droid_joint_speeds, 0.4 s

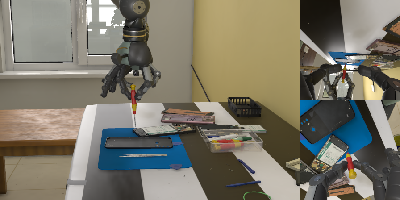R joints 90 -4 -115 108 -59 -9 47, 331 94 805, -1 12 -99, -89 46 6, 5, tips 0 -12 144, 23 78 145, 0 11 146, -23 78 145. L joints 73 81 -117 111 -30 24 -64, 348 270 788, 0 -71 -71, 100 0 0, 29, tips 0 24 129, 23 -102 129, 0 -23 131, -23 -103 129. Torso joints 729. Base. Camera 321 -1054 1051, 4 97 -22, 100 -4 0

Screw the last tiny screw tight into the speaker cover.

[0.22, -0.22, -0.26, -0.21, 0.28, 0.50, -2.15, 1.00, 0.000, 0.000, 0.000, 0.000, 0.000, 0.000, 0.000, 0.000, 0.000, 0.000, 0.000, 0.000, -0.03, -0.03, -0.01, -0.03, 0.04, 0.00, -0.01, 0.77, 0.000, 0.000, 0.000, 0.000, 0.000, 0.000, 0.000, 0.000, 0.000, 0.000, 0.000, 0.000, 0.015, 0.000, 0.000, 0.000]
